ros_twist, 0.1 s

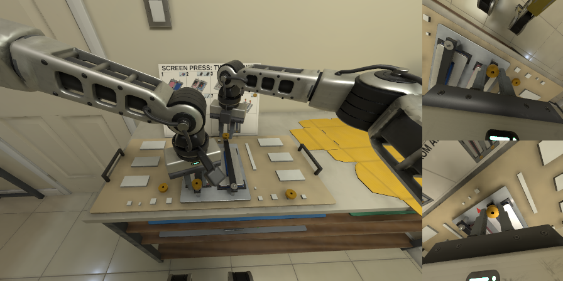R 525 -70 904, 0 0 -100, -34 -94 0, 25. L 326 29 907, 0 -1 -100, -29 96 -1, 26. Base. Camera 124 -3 1231, 75 -2 -66, -3 -100 0

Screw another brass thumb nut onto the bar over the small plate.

right_twist: {linear: {x: 0.000, y: 0.000, z: 0.000}, angular: {x: 0.00, y: 0.00, z: 0.00}}
right_gripper: {position: 0.021}
left_twist: {linear: {x: 0.000, y: 0.000, z: 0.000}, angular: {x: 0.00, y: 0.00, z: 0.00}}
left_gripper: {position: 0.021}
cmd_vel: {linear: {x: 0.000, y: 0.000}, angular: {z: 0.00}}
